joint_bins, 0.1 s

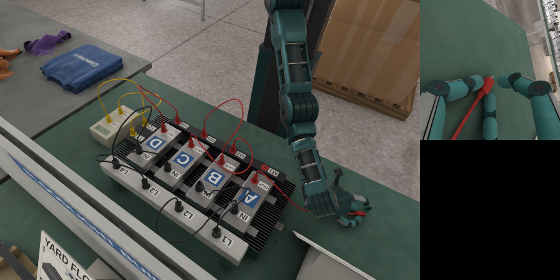R joints -43 45 28 38 -104 -38, 307 464 20, -45 73 -51, 60 67 43, 23, tips 0 -20 152, 18 10 152, -17 10 152. Torso joints 674. Base. Camera 902 279 769, -57 -36 -74, -56 83 3

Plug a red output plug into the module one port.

128 126 132 128 126 129 28 128 130 128 126 127 128 130 127 128 128 128 128 128
